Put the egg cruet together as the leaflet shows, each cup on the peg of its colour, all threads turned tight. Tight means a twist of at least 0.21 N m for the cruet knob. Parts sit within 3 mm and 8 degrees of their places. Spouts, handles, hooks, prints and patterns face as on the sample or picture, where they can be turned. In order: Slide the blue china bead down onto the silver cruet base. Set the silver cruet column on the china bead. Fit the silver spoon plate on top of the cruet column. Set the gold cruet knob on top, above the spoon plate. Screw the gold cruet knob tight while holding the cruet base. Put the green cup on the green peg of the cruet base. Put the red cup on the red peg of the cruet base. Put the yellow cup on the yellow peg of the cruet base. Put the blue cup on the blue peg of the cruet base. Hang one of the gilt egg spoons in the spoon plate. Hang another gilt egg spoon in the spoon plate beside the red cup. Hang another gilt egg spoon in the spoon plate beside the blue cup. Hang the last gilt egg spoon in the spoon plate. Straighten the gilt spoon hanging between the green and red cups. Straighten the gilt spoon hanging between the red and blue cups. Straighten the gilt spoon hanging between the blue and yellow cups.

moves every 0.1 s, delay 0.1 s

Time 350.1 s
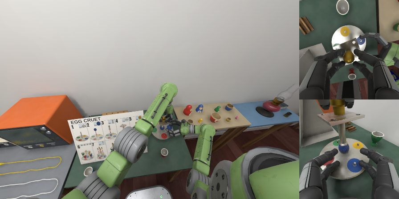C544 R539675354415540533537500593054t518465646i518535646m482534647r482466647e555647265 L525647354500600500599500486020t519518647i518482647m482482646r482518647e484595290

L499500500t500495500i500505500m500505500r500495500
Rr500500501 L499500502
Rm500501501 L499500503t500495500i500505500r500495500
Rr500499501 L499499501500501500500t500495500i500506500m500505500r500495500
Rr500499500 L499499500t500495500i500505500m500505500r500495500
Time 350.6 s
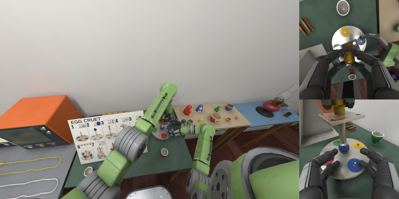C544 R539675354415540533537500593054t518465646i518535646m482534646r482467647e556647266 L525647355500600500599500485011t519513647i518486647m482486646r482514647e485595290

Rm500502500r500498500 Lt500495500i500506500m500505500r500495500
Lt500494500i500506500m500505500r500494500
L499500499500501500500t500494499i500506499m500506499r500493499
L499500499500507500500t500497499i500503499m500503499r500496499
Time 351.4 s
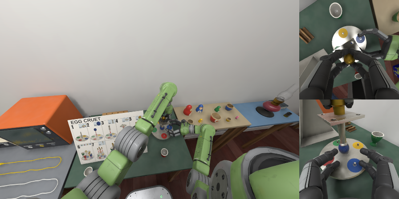C544 R539675354415540534537500593054t518465646i518535646m482534646r482466646e555647265 L525647355500600500592500460000t519506647i518493647m482494646r482508647e485596291

Rr500496501 L499499499500557500500m500521488
Rm500503501 L499499499500558500500
Re500499500 L499499499500558500500e502512503
Rm500504501r500496501 L499499499500558500500
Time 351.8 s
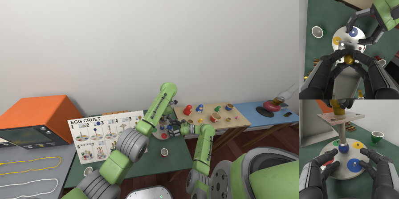C544 R539675354415540534537500593054t518465646i518535646m482534646r482466646e555647265 L525647355500600500534500406000t520505646i518493647m482495646r482507646e485600291

L499499499500558500500
Rr500496501 L499499499500558500500
L499499500500558500500
Rm500504501 L499499500500557500500
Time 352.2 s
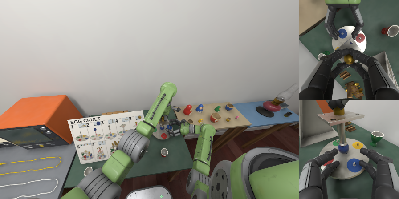C544 R539674354415540534537500593054t518465646i518535646m482534647r482465647e555647265 L525647355500600500451500413000t520505646i518493647m482495646r482507646e486605292

Rm500504501 L499499500500557500500e501500501
L499499500500558500500
Rr500495500 L499499500500558500500
Re500505499 L499499500500558500500e500498501
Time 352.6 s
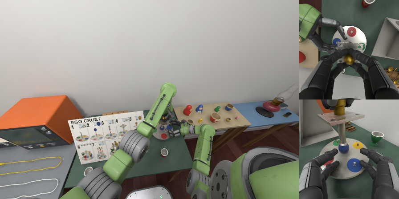C544 R539675354415540534537500593054t518465646i518535646m482535647r482465647e555647265 L525648355500600500402500478000t520505646i518493647m482495646r482507646e486607293

Rr500497500 L499499500500558500500
Rm500503500 L499499500500558500500e500499500
Rr500499501 L499499500500557500500
Rr500500501 L499499500501557500500e500499500
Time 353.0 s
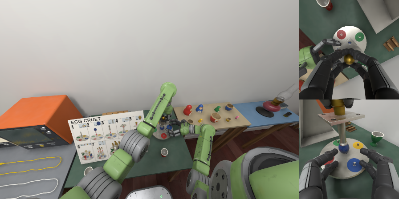C544 R539675354415540534537500593054t518465646i518535646m482535647r482462647e555647265 L525647355500600499419500559000t520504646i518493647m482495646r482507646e486607293

Re500502499 L499499500501558500500
Rr500501500 L499499499500558500500e500500501
Rm500502500e499504499 L499499499500558500500e500495500
Rm500501500r500501500 L499499500500558500500
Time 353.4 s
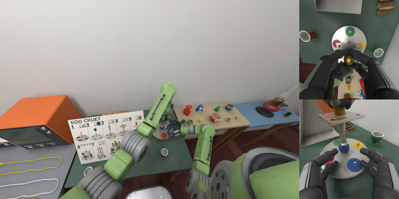C544 R539675354415540534537500593054t518465646i518535646m482537647r482463647e555647266 L525647355500600500490500599000t520504646i518493647m482495646r482507646e486608293

Rr500502500 L499499499500558500500e500501500
L500499500500558500500
Rm500500499r500502500 L500499499500558499500e500503502
Rm500499500 L500499499500551499500
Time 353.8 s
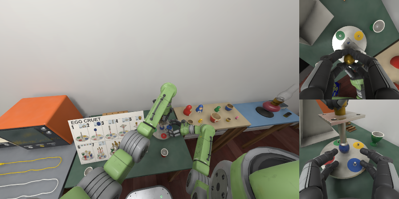C544 R539675354415540534537500593054t518465646i518535646m482537647r482463647e555648265 L525648355499600500568500573000t520504646i518493647m482495646r482507646e486608293

Rr500503500 L500499499500540500500
Rm500498500 L500499499500526500500
L500499499500512500500
Rr500504500
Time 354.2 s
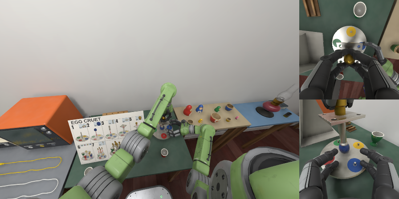C544 R539675354415540533537500593054t518465646i518535646m482537646r482463647e556648265 L525648355500600500597500522000t520504646i518493647m482495646r482507646e486609293

Rm500497500
hold
Rm500496501 Lt499487493i500522488m500518490r500480489
Rr500505500 Lt499498497i500509494m500506496r500492495
Lt499509500i500494499m500492500r500506500
Rm500495500 L499499499500499500500t499513500i500489500m500487501r500511500
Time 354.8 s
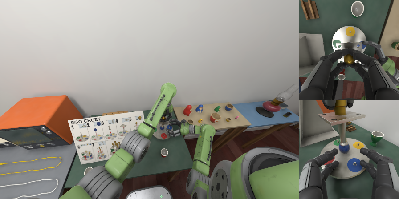C544 R539675354415540534537500593054t518465646i518535646m482537647r482463647e556648265 L525648355500600500598500520000t520505646i518493647m482495646r482507646e486609293

Rr500506499 Lt498514501i500488501m500486501r500512501
Rm500495499 Lt499511501i500489501m500489501r500511501
L499500499500493500500t499503500i500497500m500496500r500504500
Rm500495499 L499500500500482500500t500499500m500500501r500501500
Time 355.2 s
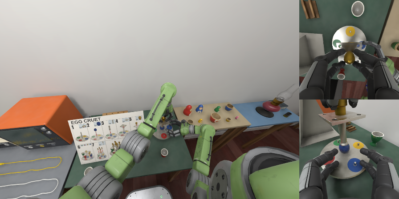C544 R539675354415540534537500593054t518465646i518535646m482536647r482465646e555648265 L525648355500600500598500521022t518520647i518481647m482482646r482518647e486609293

Rr500505500 L499500500500468500500t500497500i500502500m500502500r500498500
L499500499500454500500
L500499499500445500500
L500499499500442500500
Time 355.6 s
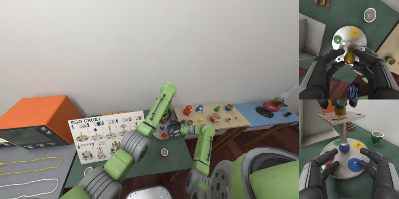C544 R539675354415540534537500593054t518465646i518535646m482535647r482465646e555648265 L525648355500600500579500561021t518518647i518481647m482482647r482519647e486607293

L499500499500442500500
L499500500500442500500
L499499500500442500500
L499500499500442500500
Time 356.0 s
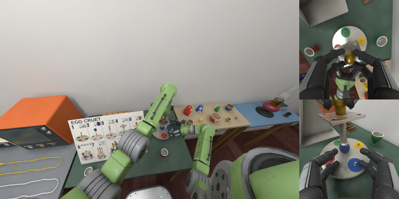C544 R539675354415540534537500593054t518465646i518535646m482535647r482465646e555648265 L525648355500600500507500600020t518518647i518482647m482482646r482518647e485603292

L499500499500442500500e499494498
L499499500500442500500
L500499500500442500500
L500499499500442500500
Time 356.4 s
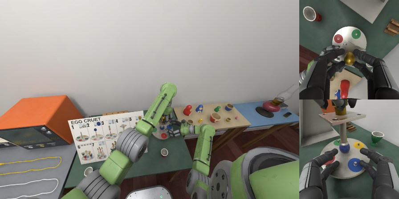C544 R539675354415540534537500593054t518465646i518535646m482535647r482465646e555648265 L525648355500600500429500571020t518518647i518482647m482482646r482518647e485599291

Rr500504500 L499500499500442500500e500494498
L499500500500442500500e500499499
Rm500497499 L499499500500442500500e500500500
Rr500504501 L499499500500442500500e500500499
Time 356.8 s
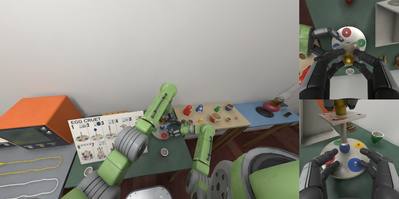C544 R539675354415540534537500593054t518465646i518535646m482535647r482466646e555648265 L525648355500600500400500493020t518518647i518482647m482482646r482518647e485596291

L499500499500442500500e500501500
Rm500499500 L500500499500442500500e500501499
Rr500502500 L500499499500442500500e500500499
Rm500501500 L499499500500442500500e500500500
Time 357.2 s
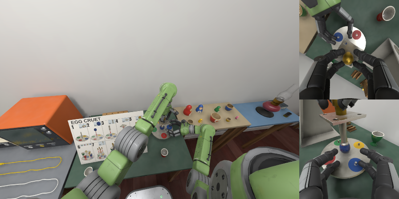C544 R539675354415540533537501593054t518465646i518535646m482533646r482467647e556648266 L525648355500600500439500421020t518518647i518482647m482482646r482518647e485596291

Rm500501501 L499499500500442500500e500501499
Rr500501500 L499500500500442500500e500500499
Rm500502501 L500500499500442500500e500500500
Rr500500501 L500500499500442500500e500501499
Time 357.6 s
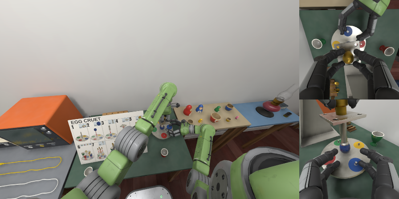C544 R539675354415540533537500593054t518465646i518535646m482533646r482467647e556648266 L525647355500600500519500402020t518518647i518482647m482482646r482518647e485596291

Rm500503501 L500499499500448500500
Rr500499500 L499499500500460500500e500497499
Rm500503501 L499499500500474500500
Rm500504501r500498500
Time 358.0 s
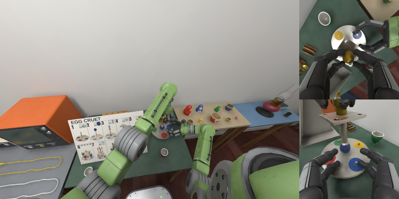C544 R539675354415540533537500593054t518465646i518535646m482533647r482467647e555648266 L525647355500600500580500440020t518518647i518482647m482482646r482518647e485595291

Rr500497500 Le500503499
L499500499500500500500
Rm500505500r500496500
hold
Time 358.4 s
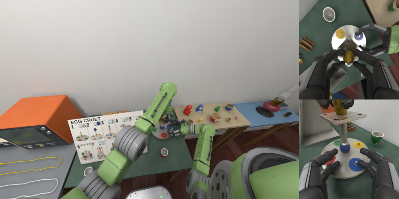C544 R539675354415540534537500593054t518465646i518535646m482533647r482467646e555648265 L525647355500600500586500449020t518518647i518482647m482482646r482518647e485595291

R500507498 L499500500t500495500i500505500m500505500r500495500
R500511498r500497501 L500501502
R500513497 L500501503t500495500i500505500m500505500r500495500
Rm500505501 L500500502500501500500i500506500m500505500r500495500
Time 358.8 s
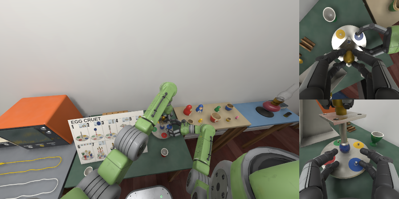C544 R539675355415539534537500593054t518465646i518535646m482534646r482465646e556648266 L525647356500600500586500449013t518514647i518485647m482486647r482514647e485595292

Lt500501500i500506500m500505500r500495500
Rm500505501 Li500501500m500505500r500495500
Rm500506501r500498502 Li500500499m500505500r500495500
L500500500500501500500t500499500m500505500r500495500
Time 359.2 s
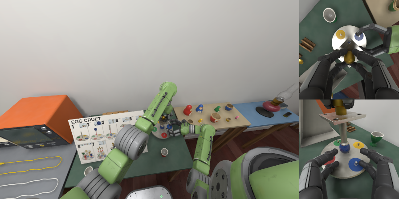C543 R539675355414539534537500593054t518465646i518535646m482534646r482465646e556648267 L525647357500600500586500448011t518515647i518487648m482491647r482509647e485594292

L500500501500507500500t500493498i500511496m500508497r500492496
L500500501500518500500t500482491i500528486m500523486r500477486
Rm500506501 L500500501500532500500t500474485i500540475m500534475r500465475
Re498501497 L500500501500545500500t500480490i500531482m500527482r500472482e501512501
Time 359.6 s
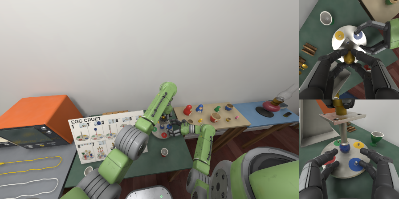C544 R539675355414539534537500593054t518465646i518535646m482534646r482465646e556648267 L525647357500600500575500434003t519510645i518491646m482495646r482506645e485595292

Rm500507501 L500499500500554500500t499481489i500532479m500530479r500469479
L500499499500557500500t499479488i500535476m500534476r500465475
Rm500508501 L500499499500558500500t499477486i500538472m500537472r500462472
L499499499500558500500i500538472r500462471
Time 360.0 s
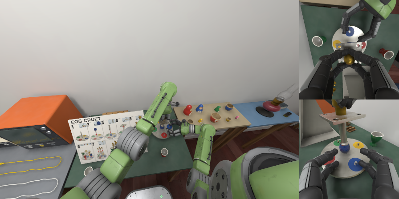C544 R539675355414539534536500593054t518465646i518535646m482534647r482464647e556647267 L525647357500600500507500400000t519505643i518494645m482495645r482505645e486599293

Re498501497 L499499499500558500500e501511502
Rm500509501r500499501 L499499499499558500500
Rr500500501 L499499499499557500500m500538472
L499499499500557500500
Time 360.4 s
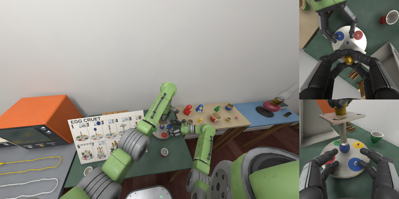C544 R539674355414539534537500593054t518465646i518535646m482534647r482464647e556647266 L525647357500600500431500428000t520503643i518494645m482495645r482505645e486603293

Rm500510501 L499499499500558500500
L499499499500558500500
L499499499500558500500r500462471
Rr500501501 L498499499500558501500e500500500
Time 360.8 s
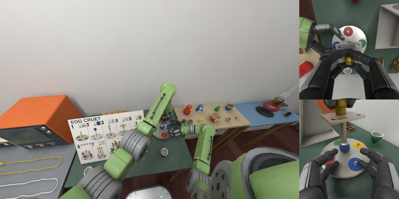C544 R539674355414539534537500593054t518465646i518535646m482534647r482464647e556647266 L526647357500600500400500504000t520503643i518494645m482496645r482505645e486606294

Rm500511501e498503497 L498499500500557501500t499503504i500502502m500500502r500499502e500496499
L498499500500557500500
L498500500499552500500t498502503r500498501
L498502501499542501500t498497499i500512495m500510496r500488495e500499500
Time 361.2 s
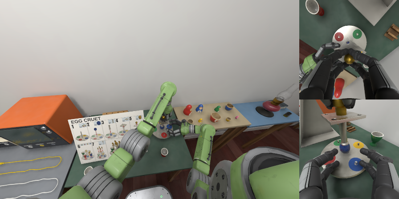C543 R539674355414539534537500593054t518465646i518535646m482535647r482465647e556647267 L526647357501600500435500576000t520505646i518491648m482495647r482508648e486607295

L498502500500535501500t498485492i500529483m500525485r500471483
L498502500500532500500t498476484i500542470m500537472r500458470
L498501501500532500500t498474482i500544466m500539468r500455466
Re499503498 L498501501500532500500m500539468r500455465e500498500
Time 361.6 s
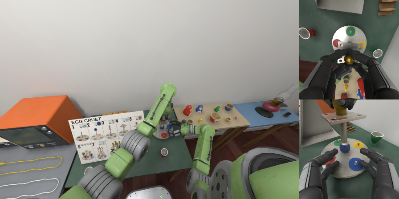C543 R539675355414539534537500593054t518465646i518535646m482536647r482465647e556647267 L526648357500600500480500598000t520501644i518492648m482499646r482508648e486608295

L498500501500532501500m500538469
L498500501500532501500m500536470
Rm500508500r500499500 L498500501500532500500
L498500501500532500500m500537470e499501501
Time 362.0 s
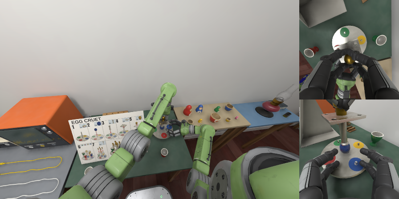C543 R539676355414539534537500593054t518465646i518535646m482536647r482465647e556648267 L526648356500600500526500597000t520500643i518492648m482500645r482509648e487608295

Re499501498 L499500502500532500500e499496499
L499500502500532500500t498478485
Rm500507501 L499500501500532500500
L499500501500532500500
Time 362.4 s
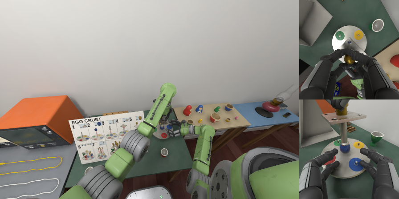C543 R539676355414539534537500593054t518465646i518535646m482536646r482465646e556648267 L526649357500600500566500575000t520499643i518491648m482501645r482510648e487608295

L500500501500531500500m500534471
Rr500498501 L500500501500530500500m500533472
L500500501500524500500t498482488i500542470m500528477r500455468
Rm500506501 L500500501500512500500t498480486i500546465m500533472r500451463
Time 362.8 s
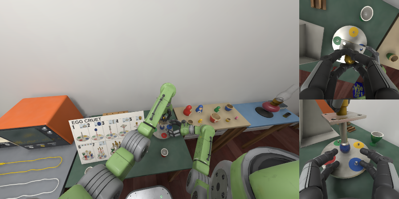C543 R539676355415539534537500593054t518465646i518535646m482536646r482465646e556648267 L525649357500600500591500540000t520498642i518491648m482504644r482511649e487610295

Rm500506502
hold
Rm500506502
Rr500498501
hold
L500501501
Rm500506501
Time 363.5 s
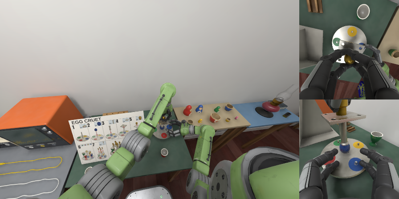C543 R539676355415539535537500593054t518465646i518535646m482535647r482465647e556648266 L525649357500600500594500535000t521498643i518491648m482504644r482511649e487610295

hold
Rr500498501
hold
Lt498480486i500545466m500532473r500453465
Lt498489492i500534477m500521483r500463475
Lt499508500i500509492m500496497r500488491
L500501502t499521504i500490498m500477503r500508497
L500500502500500500500t499523504i500488499m500475504r500510498
Rm500505500 Lt499520504i500488501m500476506
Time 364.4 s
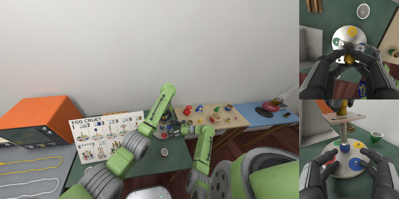C543 R539676355415539534537500593054t518465646i518535646m482536647r482465647e556648266 L526649357500600500594500535007t520511645i518487646m482497642r482513646e487610295

Lt498509501i500492501m500483503
L500500501500500500500t499501500i500497500m500495500
hold
Rr500497501 Lt500498500m500502500
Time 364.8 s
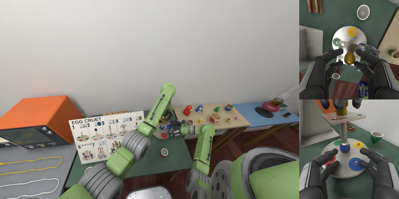C544 R539676355414539534537500593054t518465646i518535646m482536647r482465647e556648267 L525649357500600500593500536029t519523647i518478647m482477647r482521647e487610295

Rm500504501 L500501501500498500500
L500501501500489500500
L500501501500478500500
L500500501500464500500
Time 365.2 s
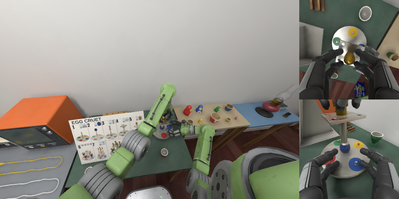C544 R539676355414539534537500593054t518465646i518535646m482536647r482465647e556648267 L525649357500600500589500546028t519522647i518478646m482478647r482521647e487610295

L500500500500454500500
Rm500504500 L500501500500450500500
L500501501500451500500
Rm500503500 L500500501500459500500
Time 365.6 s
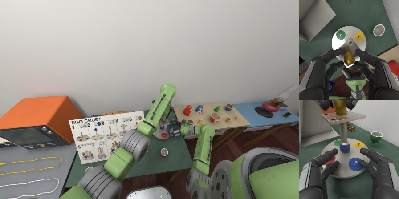C543 R539676355414539534537500593054t518465646i518535646m482536647r482465647e556648267 L526649357500600500542500591028t519522647i518478646m482478647r482521647e487607294

Rm500503501 L500500501500470500500
L500501500500484500500
hold
Rm500503501
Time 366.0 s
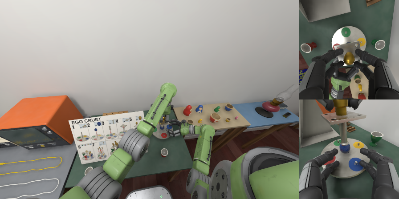C544 R539676355414539534537500593054t518465646i518535646m482536647r482465647e556648267 L525649357500600500506500600028t519522647i518478646m482478647r482521647e486605294

Rr500497500 L500500501
Lt500497500i500502500m500503500r500497500
L500500501t500495500i500504500m500505500r500495500
Rm500503501r500497501 L501499501t500495500i500504500m500505500
Lt500495500i500504500m500505500r500495500
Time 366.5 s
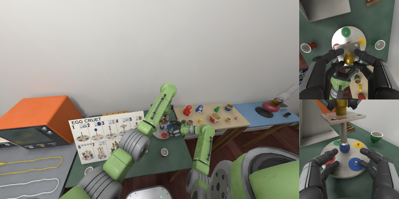C544 R539676355415539535537500593054t518465646i518535646m482535647r482465646e556648266 L526649357500600500507500600022t519518647i518480646m482481647r482518647e486605294

Lt500495500i500504500m500506500r500495500
L500501500500501500500t500495500i500504500m500505500r500495500
Lt500495500i500504500m500506500r500495500
Lt500495500i500504500m500506500r500495500
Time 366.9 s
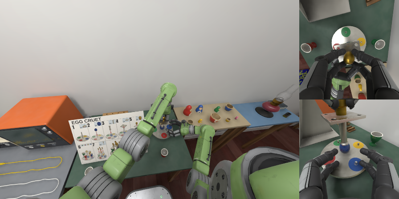C544 R539676355415539534537500593054t518465646i518535646m482535647r482465646e556648266 L526649357500600500508500600011t519512647i518485646m482487647r482513647e486605294

L500500501t500495500i500504500m500506500r500495500
Lt500494500i500504500m500501499r500495500
Rm500502500 L500500501499503500500i500505500m500500499r500494499
L500500500499512500500t500495499i500505500r500494499
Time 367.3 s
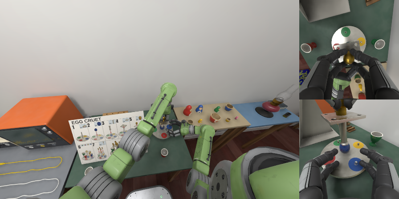C544 R539676355415539534537500593054t518465646i518535646m482535647r482465646e556648266 L526648357500600500508500600004t519508648i518488647m482489647r482509647e486605294

L500501500500521500500t500497499i500501500m500502499r500497499
Rr500498501e499502498 L500501500500526500500t499487494i500517492m500518492r500482491e500509501
L499501500500527500500t499477486i500532480m500533481r500467479
L499500500500527500500t499470479i500542469m500541470r500458468
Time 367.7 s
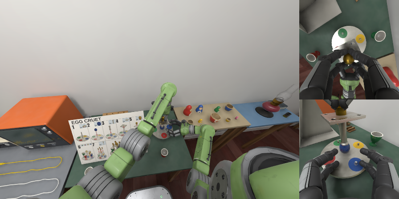C544 R539676355414539534537500593054t518465646i518535646m482535646r482465646e556648267 L526648357500600500538500593000t520504646i518491646m482493646r482507647e487606294

R499513496m500502501 L499499501500527500500i500540470m500538471r500460469
L499499501500528500500t498475482i500540471m500536472
L499499502500528500500
L499499502500526500500m500535473
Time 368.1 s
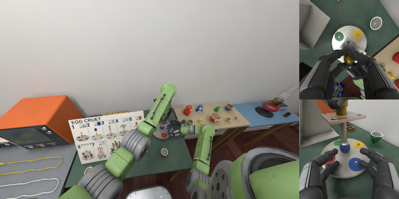C543 R539676355415539534537500593054t518465646i518535646m482535646r482465646e556648267 L526648357500600500571500570000t520499644i518490646m482497644r482506646e487608295

L499499502500523500500
L500498501500515500500
hold
Rr500498501
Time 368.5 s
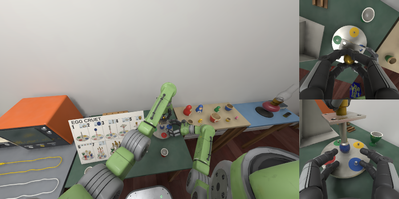C544 R539676355415539535538500593054t518465646i518535646m482535646r482465647e556648266 L526648357500600500587501549000t520499644i518490646m482497644r482506646e487609295

hold
Lt499477484i500540472m500534474r500460470
Lt499487490i500530481m500524483r500471480
Rm500501501 L499499501t499506499i500508495m500501497r500495495
Lt499520503i500490500m500484502r500513500
Lt499520503i500488501m500481503r500514501
Lt499518503i500487501m500482503r500514501
